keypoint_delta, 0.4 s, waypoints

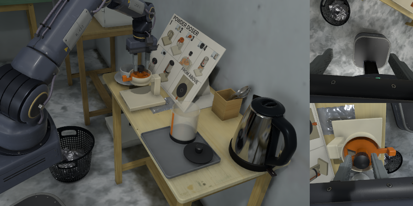R -27 579 1078, 0 100 -1, -91 -1 -42, 37. L -307 404 1101, 0 100 0, 70 0 -71, 110. Base. Camera 742, 3 57 82, 100 -5 0

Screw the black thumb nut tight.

R500501500500501509499501491 L500500500500500500500500500 B500500500
